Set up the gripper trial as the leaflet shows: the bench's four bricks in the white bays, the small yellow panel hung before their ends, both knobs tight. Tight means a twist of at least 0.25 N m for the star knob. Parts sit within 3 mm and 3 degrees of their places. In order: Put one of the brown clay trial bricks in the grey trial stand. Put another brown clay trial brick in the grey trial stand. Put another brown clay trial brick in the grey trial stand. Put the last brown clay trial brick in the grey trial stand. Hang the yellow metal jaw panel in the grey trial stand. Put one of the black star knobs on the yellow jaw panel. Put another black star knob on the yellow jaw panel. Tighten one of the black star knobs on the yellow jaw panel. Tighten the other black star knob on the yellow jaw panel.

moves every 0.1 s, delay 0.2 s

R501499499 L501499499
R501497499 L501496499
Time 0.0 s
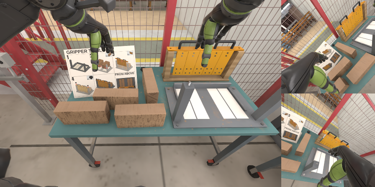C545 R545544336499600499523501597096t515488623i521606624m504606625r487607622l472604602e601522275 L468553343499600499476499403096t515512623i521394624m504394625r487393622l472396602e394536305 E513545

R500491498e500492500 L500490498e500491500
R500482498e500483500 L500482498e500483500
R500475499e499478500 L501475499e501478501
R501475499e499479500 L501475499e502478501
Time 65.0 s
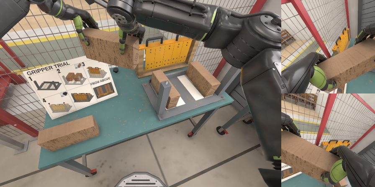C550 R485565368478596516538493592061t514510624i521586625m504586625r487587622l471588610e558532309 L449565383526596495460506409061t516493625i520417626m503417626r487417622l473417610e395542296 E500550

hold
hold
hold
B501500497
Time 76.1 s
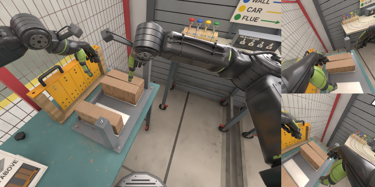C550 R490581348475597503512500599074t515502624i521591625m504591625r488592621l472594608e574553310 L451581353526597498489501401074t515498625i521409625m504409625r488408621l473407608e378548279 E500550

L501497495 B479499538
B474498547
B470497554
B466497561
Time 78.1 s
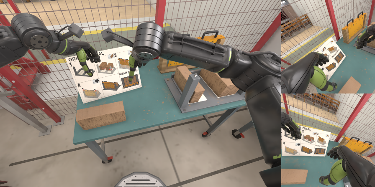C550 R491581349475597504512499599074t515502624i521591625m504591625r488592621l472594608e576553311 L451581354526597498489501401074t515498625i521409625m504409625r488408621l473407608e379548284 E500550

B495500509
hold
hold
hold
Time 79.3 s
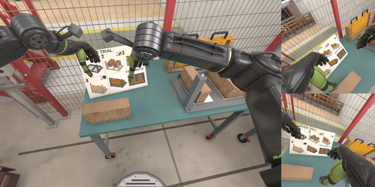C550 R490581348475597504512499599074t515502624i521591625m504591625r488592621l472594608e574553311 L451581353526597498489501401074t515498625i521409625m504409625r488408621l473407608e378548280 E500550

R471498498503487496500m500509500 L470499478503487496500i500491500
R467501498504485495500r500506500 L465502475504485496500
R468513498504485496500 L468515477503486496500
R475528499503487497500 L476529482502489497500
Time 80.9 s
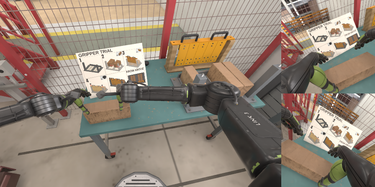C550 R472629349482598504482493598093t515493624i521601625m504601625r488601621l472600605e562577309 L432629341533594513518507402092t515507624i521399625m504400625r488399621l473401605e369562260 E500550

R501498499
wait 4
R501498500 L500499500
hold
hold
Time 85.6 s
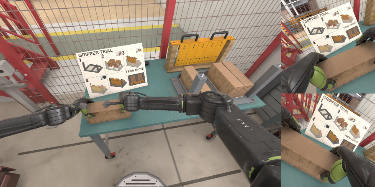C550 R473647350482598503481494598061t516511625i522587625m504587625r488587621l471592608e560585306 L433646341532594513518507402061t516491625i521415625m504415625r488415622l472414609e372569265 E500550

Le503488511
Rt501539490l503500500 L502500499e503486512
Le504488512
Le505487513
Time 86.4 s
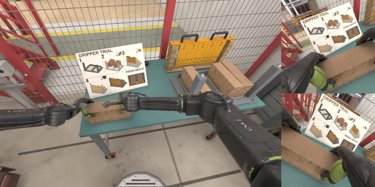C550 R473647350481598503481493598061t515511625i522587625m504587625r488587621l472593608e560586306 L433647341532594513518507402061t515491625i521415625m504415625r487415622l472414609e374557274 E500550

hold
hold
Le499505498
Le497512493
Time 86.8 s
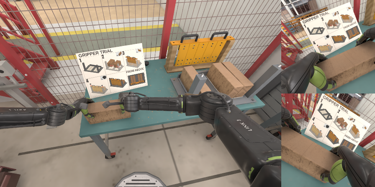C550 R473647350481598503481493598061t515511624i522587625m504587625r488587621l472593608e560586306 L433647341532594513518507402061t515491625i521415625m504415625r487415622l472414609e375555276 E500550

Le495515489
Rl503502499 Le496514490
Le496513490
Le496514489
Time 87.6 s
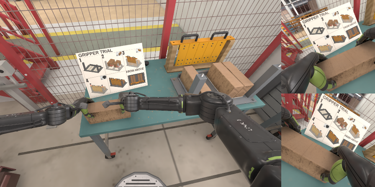C550 R473647350481598503482493598061t515511624i522587625m504587625r488587621l472595607e560586306 L433646342532594512518507402061t515491625i521415625m504415625r487415622l472415609e372563269 E500550

hold
R501497498 L501498499
R501495498 L501495499
R501489499l501503499 L501490498
R501483499 L501483498
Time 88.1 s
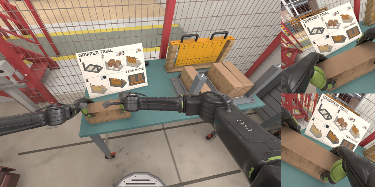C550 R473647350481598503482494598061t515511624i522587625m504587626r488587621l472595607e560586306 L433646341532594512518507402061t515491625i521415625m504415625r487415622l472415609e372565267 E500550

R501473499 L501474499
R501462500t503539490r500495500l499500500 L501463500t503461491i500522497l501502500
R502449500e502478509 L501450499
R502446500e502476509 L501447499
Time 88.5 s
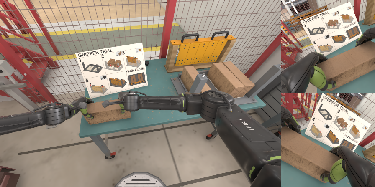C550 R473644348482598502481495598061t515510625i521586626m504587626r487587622l473598606e562584304 L434644339532594511518505402061t515492625i521416625m504416626r487416622l472415609e372563264 E500550

R502446501l500501499e501473509 L501447499501500500500
R502446500e500471509 L500447499
R501444500l501489504e499471508 L500445499
R502444500l500487504e497471507 L501445498
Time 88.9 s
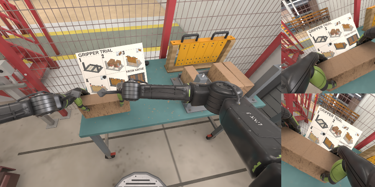C550 R473626349482598503481494598061t515510625i521586626m504587626r487587622l472597606e563576308 L434625340532594512518506402061t515492625i521416625m504416626r487416622l472416609e369557260 E500550

R502444500e497471506 L501444498
R503444499e496471505 L501445498
R503444500e498473503 L502445498501500499500
R505444501e499473502 L504444498501499499500
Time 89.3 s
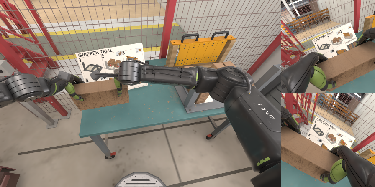C550 R473605349482598502481494598061t515510625i522586626m504586626r487587622l472587609e564564311 L434604340532594512518506402061t515492625i521416625m504416626r487416622l472416609e368551256 E500550

R509445504501499500500e502470502 L509445499501497500500
R515449507501497500500l501496501 L515448498500496500500
R523451511501494500500 L524450499500493500500
R529455515500492500500 L532455500501491500500
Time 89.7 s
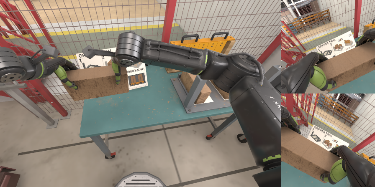C550 R474585349482598502479494598061t515510625i522586626m504586626r487587622l472587609e565553312 L435585340532594513520507402061t515492625i521416625m504416626r487416622l472416609e368547257 E500550

R536464519500489500500 L540463500501489500500
R539472521501487501500 L545471500500487500500
R541480522501487500500e523497493 L549479501500486500500
R541485522501486500500e521502493 L551485501501485499500e547475547
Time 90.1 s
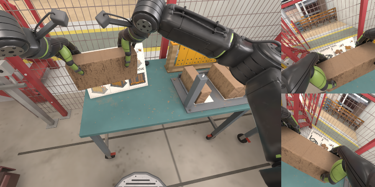C550 R485569355482598499466494594061t514510625i522585626m504586626r487586622l472587609e573547310 L447569341530594517533507406061t515492625i521416625m504416626r487416622l472416609e375538272 E500550

R541489522500486500500e516506494 L552489500501485499500e554477545
R540492521500486500500e512506496 L552490501501485500500e560479541
R539494520501486500500e507504497 L553493501500485500500e565481535
R539494519501485500500e502502499 L554493501500485499500e568473523
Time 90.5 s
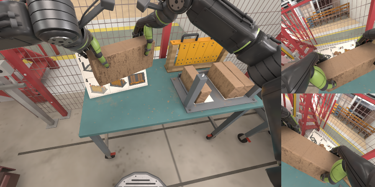C550 R501564365482598495446494584061t514510625i522585626m504586626r487586622l471587609e582548306 L468564343525594524553507416061t515492625i521416625m504416626r487416622l472416609e395527292 E500550

R538493518500485500500e496499502 L554492502500485499500e571468512
R536492517500486499500e490495504 L552491502501485499500e571478508
R529492513501488499500e486492505 L543492501501487499500e559492505
R520492509501491499500i499480498l502498500e486491505 L531493501501490499500e546495501
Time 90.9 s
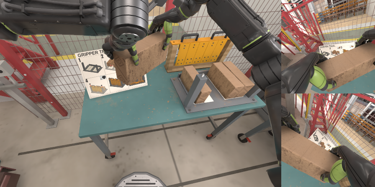C550 R518565374483598491428494569061t514509624i522585626m504586626r487586622l471587609e584550305 L491564344519594528572507430061t515492625i521416625m504416626r487416622l472416609e425517302 E500550

R508492504501495499500e488493504 L514492500e525495498
Re493495502 L500491498e507497498
Le500499499
R496492496t505540491l501496501
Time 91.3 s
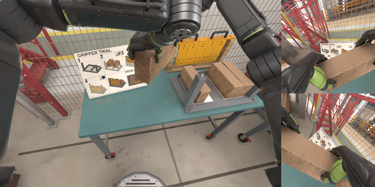C550 R528564379484598489418493558061t514509624i522585626m504586626r487586622l472587609e579548307 L505564346514594531581507442061t516492625i521416625m504416626r487416622l473416609e443513303 E500550

hold
L499492497500500500500
B500498501
Rt505540490l502498500 B500494503
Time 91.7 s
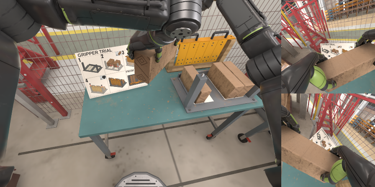C550 R528564380484598489418494557061t514509625i522585626m504586626r487586622l471586609e580548307 L505564346514594531581507442061t515492625i521416625m504416626r487416622l473416609e445513303 E500550

B499489506
B499485508
B499482510
B499477512
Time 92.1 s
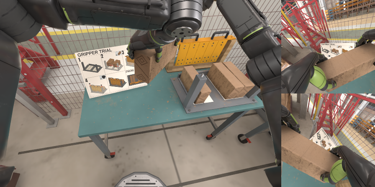C550 R528564380484598489418494557061t515509625i522585626m504586626r487586622l472586609e580548307 L505564346514594531581507442061t515492625i521416625m504416626r487416622l472416609e445513303 E500550

B498473515
R500493497 B498470517
B498466518
B498461520
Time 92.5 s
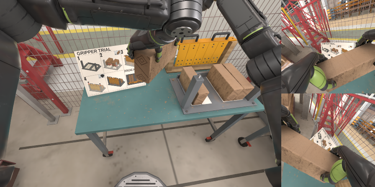C550 R528564380484598489418494557061t515509625i522585626m504586626r487586622l472586609e580548307 L505564346514594531581507442061t515492625i521416625m504416626r487416622l472416609e445513303 E500550

B498459523
B498456525
B497452526
B497449527
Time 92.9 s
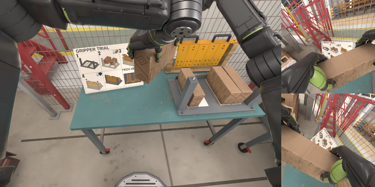C550 R528564380484598489418493557061t515509625i522585626m504586626r487586622l472586609e580548307 L505564346514594531581507442061t515492625i521416625m504416626r487416622l472416609e444513303 E500550

B498447529
B498445530
B497442531
B497441532
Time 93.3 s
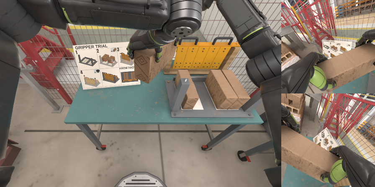C550 R528564380484598489418493557061t515509625i522585626m504586626r487586622l472586609e580548307 L505564346514594531581507442061t515492625i521416625m504416626r487416622l472416609e444513303 E500550

B498439533
B498438534
B497438534
B497437535
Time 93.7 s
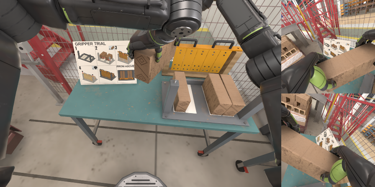C550 R528564380484598489418493557061t515509625i522585626m504586626r487586622l472586609e582548308 L505564346514594531581507442061t515492625i521416625m504416626r487416622l472416609e447513302 E500550

B497435535
B497435536
B497435535
B498435535
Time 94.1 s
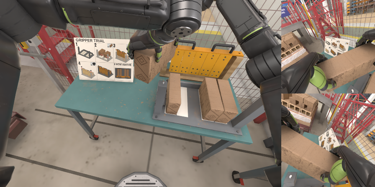C550 R528564380484598489418493557061t515509625i522585626m504586626r487586622l472586609e580548307 L505564346514594531581507442061t515492625i521416625m504416626r487416622l472416609e444513303 E500550

B498437534
B497437534
B497438534
B498441533
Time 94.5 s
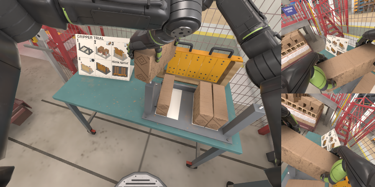C550 R528564380484598489418493557061t515509625i522585626m504586626r487586622l472586609e579548307 L505564346514594531581507442061t515492625i521416625m504416626r487416622l472416609e443513303 E500550

L498492496 B498441532
B497444531
B497446529
B498448528
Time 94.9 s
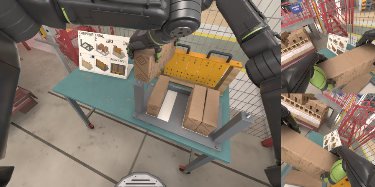C550 R528564380484598489418493557061t515509625i521585626m504586626r487586622l472586609e579548307 L505564346514594531581507442061t515492625i521416625m504416626r487416622l472416609e444513303 E500550

B498452526
B498454526
B498457523
B498461521
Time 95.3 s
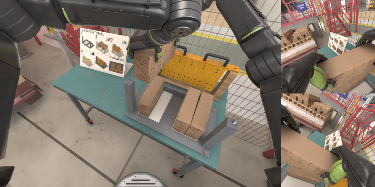C550 R528564380484598489418493557061t514509625i521585626m504586626r487586622l472586609e579547307 L505564346514594531581507442061t515492625i521416625m504416626r487416622l472416609e443513303 E500550

B497464520
B498468518
B498472515
B499476513
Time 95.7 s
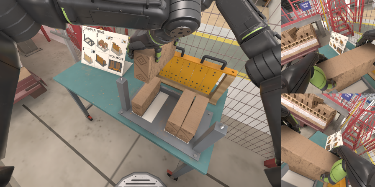C550 R528564380484598489418493557061t514509625i521585626m504586626r487586622l472586609e579547307 L505564346514594531581507442061t515492625i521416625m504416626r487416622l472416609e443513303 E500550

B499480511
B499484509
B499488507
B499492504
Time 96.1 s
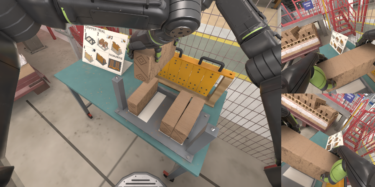C550 R527564380484598489418493557061t514509625i521585626m504586626r487586622l472586609e579547307 L505564346514594531581507442061t515492625i521416625m504416626r487416622l472416609e443513303 E500550

hold
hold
hold
hold
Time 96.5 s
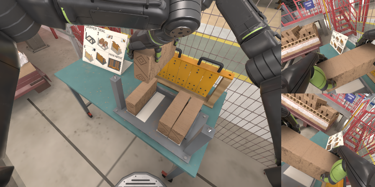C550 R527564380484598489418493557061t514509625i521585626m504586626r487586622l472586609e579547307 L505564346514594531581507442061t515492625i521416625m504416626r487416622l472416609e443513303 E500550

hold
hold
hold
hold
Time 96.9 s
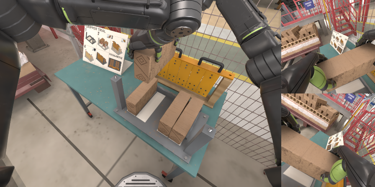C550 R528564380484598489418494557061t514509625i521585626m504586626r487586622l472586609e580548307 L505564346514594531581507442061t515492625i521416625m504416626r487416622l472416609e444513303 E500550

hold
hold
R499492496500500500500 Le501506503
Le500516508
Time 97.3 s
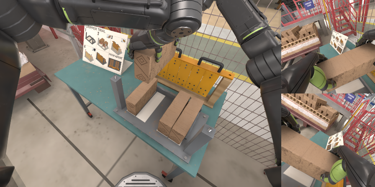C550 R528564380484598489418493557061t514509625i521585626m504586626r487586622l472586609e579548307 L505564346514594531581507442061t515492625i521416625m504416626r487416622l472416609e444513303 E500550

L499493496500500500500e499523511
R499493497 L498494496e500524511
Le500522509
hold
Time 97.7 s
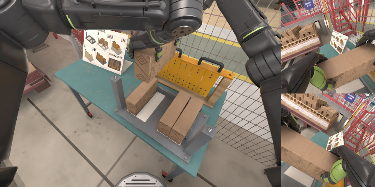C550 R528564379484598488418493557061t515509625i521585626m504586626r487586622l472586609e579547307 L505563346514594530581507442061t515492625i521416625m504416626r487416622l472416609e444519306 E500550

L498493496
hold
hold
hold
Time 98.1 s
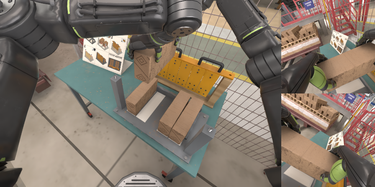C550 R528564379484598488418493557061t515509625i521585626m504586626r487586622l472586609e579547307 L505564346514594530581507442061t515492625i521416625m504416626r487416622l472416609e443525308 E500550

R500505494502501500500 L499505494502500500500e501499500
R500518491 L500520491502501501500e502494498
R502532488503502500500 L501533489503501501500e505492497
R502537486504502501500 L501540488504501501500e508498499
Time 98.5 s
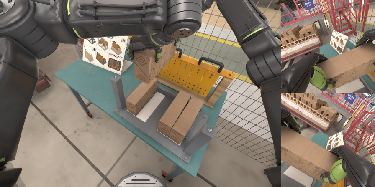C550 R528565379484598489418492557061t515509625i521585626m504586626r487586622l472586609e581549306 L505566346514594531581507442061t515492625i521416625m504416626r487416622l472416609e444525308 E500550

R502541485504501501500 L500543488503502501500e509512504
R501540486503501502500 L500543489503501501500e511520506
R500538488503501502500 L499541490504501502500e514527507
R500538489504501502500 L500540492504501503500e511540509
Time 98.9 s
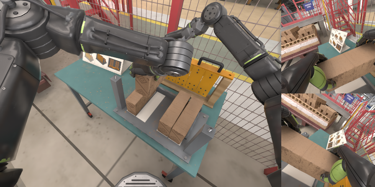C550 R530585375482598494419489558061t515509625i521585626m504586626r487586622l471586609e591563301 L506585342513593535579511440061t514492625i521416625m504416626r487416622l472416609e446525309 E500550

R501537490504501503500t503540490r501495500l501497501 L500539493504501504500e510550508
R501536492504500504500 L501539494504500504500e508556505
R501535493504499504500e501513495 L501538495504500505500e509555501
R501534494504499504500e498524489 L501536496505500505500e510550497
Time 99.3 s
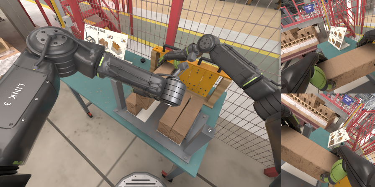C550 R531605372479598499421484559061t515509625i521585626m504585626r487586622l471586609e597575294 L506606340510592539578517440061t513492625i520417625m504416626r487416622l472416609e450542312 E500550

R501534494504500505500e494531489 L501536497505500505500e510547493
R501536493503500505500e493528490 L501536496504500505500e510546490
R500527495504499504500e493518494 L501527497504500504500e509537490
R499519495503499503500e492513497 L500521497504500504500e508529491
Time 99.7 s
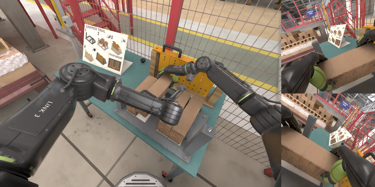C550 R532624371472596504423475559061t516509625i521585626m503585626r487585622l471585609e597586288 L507625339504590543577525441061t513493624i520417625m504417626r487416622l472416609e454565311 E500550

R498507496e494507500 L499508498e506515494
Re496501503 L499497498e504503498
R497490497 Le503499500
hold
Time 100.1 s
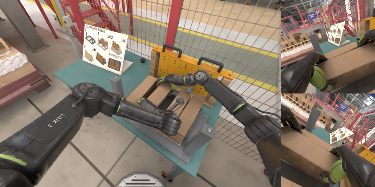C550 R533636371468594507424470558061t516509625i521585626m503585626r488585622l471585609e595593284 L508637338501589546575530442061t512494624i520418626m504417626r487416622l472416609e455578307 E500550

hold
R497493500500498500500 L500493501501499501500
R496495504500497500500 L500495504501498501500
R495497507500496500500 L500497506501497501500e504509496
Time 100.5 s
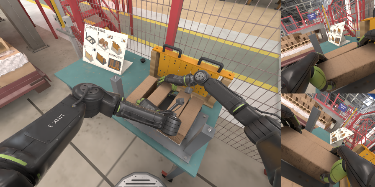C550 R533636371468594508424469558061t516509625i521585626m503585626r488585622l471585609e595593285 L508637338501589546575530442061t512494624i520418626m504417626r487416622l472416609e455578307 E500550

R495498508499496500500 L500497507500497501500
R495497504 L499498504
R496497500500498500500 L500498501501499501500e504508496
R497498497 L500499499
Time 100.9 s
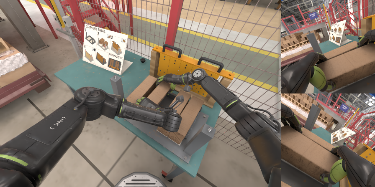C550 R532639375467594506422470555061t516509625i521585626m503585626r488585622l471585610e590593288 L508639341498589545577530444061t512494624i521418626m504417626r487416622l472416609e456581306 E500550

R498497496 L500498498
R498496496 L500497498e502508496
R497497496 L499499499e501510495
L499499499e502504498
